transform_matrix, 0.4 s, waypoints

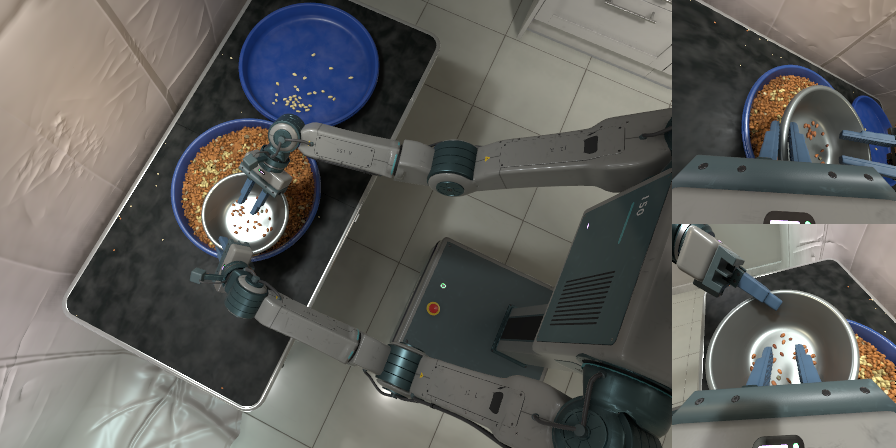R 781 97 171, 18 74 -64, 97 -23 0, 30. L 793 210 158, 66 -37 -65, -3 -88 47, 12. Camera 466 268 1237, 10 -20 -97, -90 -44 0
right matrix: 0.151 0.972 0.178 0.781 0.627 -0.233 0.743 0.097 0.764 0.000 -0.645 0.171; gripper: 0.030
left matrix: 0.754 -0.033 0.656 0.793 0.287 -0.882 -0.375 0.210 0.591 0.471 -0.655 0.158; gripper: 0.012

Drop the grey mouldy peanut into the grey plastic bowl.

right matrix: 0.159 0.970 0.183 0.780 0.623 -0.242 0.744 0.089 0.766 -0.004 -0.643 0.185
left matrix: 0.753 -0.032 0.657 0.793 0.289 -0.881 -0.374 0.210 0.591 0.472 -0.654 0.158; gripper: 0.000
